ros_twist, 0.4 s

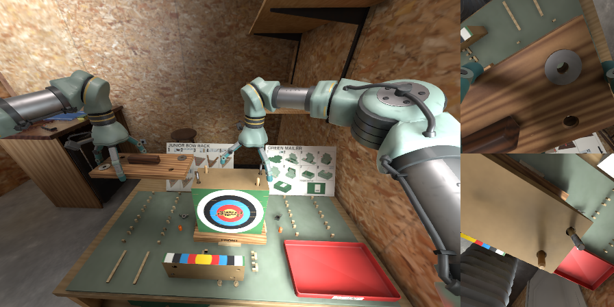R 572 -51 387, -1 0 -100, 0 -100 0, 142, tips 0 -101 133, 87 51 134, -87 51 134. L 530 386 405, 0 0 -100, 0 100 0, 135, tips 0 79 146, 64 -35 148, -65 -36 147. Base. Camera 118 6 714, 85 3 -53, 4 -100 0

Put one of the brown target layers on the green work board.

right_twist: {linear: {x: 0.002, y: 0.225, z: -0.001}, angular: {x: 0.00, y: 0.00, z: 0.00}}
right_gripper: {position: 0.142}
right_thumb: {thumb_x: 0.000, thumb_y: 0.000, thumb_z: 0.000}
right_index: {index_x: 0.000, index_y: 0.000, index_z: 0.000}
right_middle: {middle_x: 0.000, middle_y: 0.000, middle_z: 0.000}
left_twist: {linear: {x: -0.149, y: 0.131, z: -0.082}, angular: {x: 0.00, y: 0.00, z: 0.00}}
left_gripper: {position: 0.120}
left_thumb: {thumb_x: 0.000, thumb_y: 0.003, thumb_z: 0.000}
left_index: {index_x: 0.000, index_y: 0.000, index_z: 0.000}
left_middle: {middle_x: 0.003, middle_y: -0.001, middle_z: 0.000}
cmd_vel: {linear: {x: 0.000, y: 0.000}, angular: {z: 0.000}}
